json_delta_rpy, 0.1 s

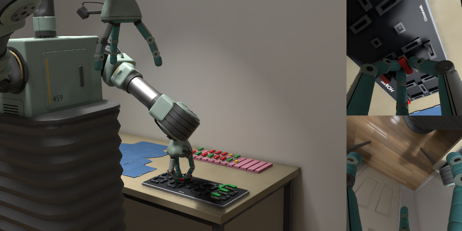R 382 -66 507, 0 0 -100, 0 100 0, 142, tips 0 -82 147, 71 41 147, -71 41 147. L 202 406 35, 0 0 -100, -8 -100 0, 12, tips 0 16 145, 7 -11 144, -7 -11 144. Base. Camera 1074 -831 590, -57 79 -21, 81 58 -3

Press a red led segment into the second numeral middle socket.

{"left": {"position": {"x": 0.7, "y": 3.8, "z": 7.6}, "rotation": {"roll": 0.0, "pitch": 0.0, "yaw": 1.2}, "grip": 0.17, "thumb": {"thumb_x": 0.0, "thumb_y": 3.0, "thumb_z": 0.6}, "index": {"index_x": 5.2, "index_y": -1.0, "index_z": 0.9}, "middle": {"middle_x": -4.7, "middle_y": -1.1, "middle_z": 1.4}}}
